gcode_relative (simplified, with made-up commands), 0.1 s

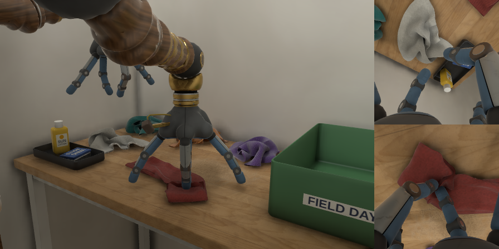R 410 -121 26, -6 -4 -100, 87 48 -8, 0, tips 0 -9 181, 128 0 170, 0 10 183, -128 0 170. L 549 231 199, 0 0 -100, -26 -97 0, 41, tips 0 30 179, 146 0 158, 0 -30 179, -144 0 160. Base. Camera -181 -481 339, 83 50 -25, 52 -86 0

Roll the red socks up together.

T1 G91 G1 X-0.7 Y-0.5 Z3.0 A0.3 B-0.5 C0.0 S0.0
T1 M100 (index) -3.1 0.0 1.4
T1 M100 (ring) 2.1 0.0 1.3
T2 G91 G1 X0.0 Y0.0 Z0.0 A0.0 B0.0 C0.0 S40.4
